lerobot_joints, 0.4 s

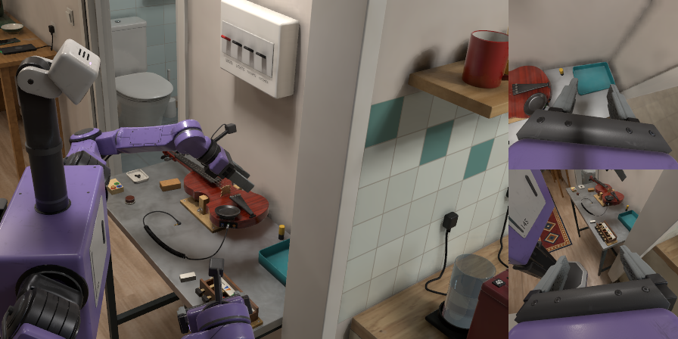R joints 146 93 51 127 121 87 -95, 354 -195 369, -6 84 -54, 97 17 16, 94. L joints 139 109 54 138 39 79 19, 475 379 295, 75 0 -66, 8 -99 9, 55. Torso joints 830. Base. Camera 311 -1012 1123, 12 86 -49, 99 -11 5
{"right_j1.pos": 146.2, "right_j2.pos": 93.0, "right_j3.pos": 51.0, "right_j4.pos": 127.3, "right_j5.pos": 121.1, "right_j6.pos": 86.9, "right_j7.pos": -94.7, "right_grip.pos": 100, "left_j1.pos": 138.8, "left_j2.pos": 108.8, "left_j3.pos": 54.1, "left_j4.pos": 137.6, "left_j5.pos": 39.3, "left_j6.pos": 79.3, "left_j7.pos": 19.4, "left_grip.pos": 59, "t1.pos": 829.6, "forward.pos": 0.0, "left.pos": 0.0, "turn_left.pos": 0.0}

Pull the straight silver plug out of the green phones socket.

{"right_j1.pos": 146.2, "right_j2.pos": 93.0, "right_j3.pos": 51.0, "right_j4.pos": 127.3, "right_j5.pos": 121.1, "right_j6.pos": 86.9, "right_j7.pos": -94.7, "right_grip.pos": 100, "left_j1.pos": 134.8, "left_j2.pos": 101.9, "left_j3.pos": 48.0, "left_j4.pos": 137.9, "left_j5.pos": 21.5, "left_j6.pos": 89.3, "left_j7.pos": 43.0, "left_grip.pos": 48, "t1.pos": 829.6, "forward.pos": 0.1, "left.pos": 0.0, "turn_left.pos": 0.0}
